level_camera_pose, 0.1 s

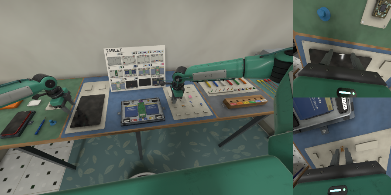R 181 555 481, 0 100 0, -8 0 100, 18. L -464 540 407, 8 100 1, -13 0 99, 60. Base. Camera 572, 0 74 67, 100 0 0
R545639370500600500492500600018 L384635352508600501487500599060 B500500500

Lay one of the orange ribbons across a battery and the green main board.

R545641370500600500493500600018
